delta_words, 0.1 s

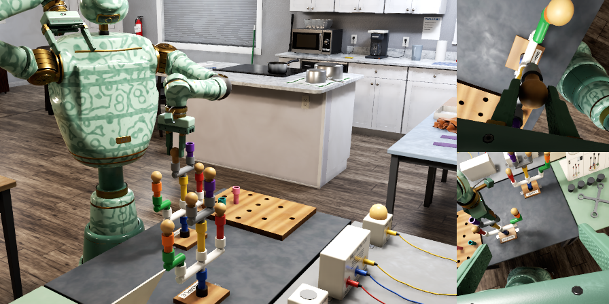R -461 141 1498, 47 78 -41, -65 0 -76, 110. L -168 470 1507, -5 100 0, -92 -4 40, 32. Base. Camera 781, 0 30 95, 100 -1 0

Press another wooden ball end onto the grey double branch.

R right 0 L down 13 away 1 tipaway 0 close 10 B500500500
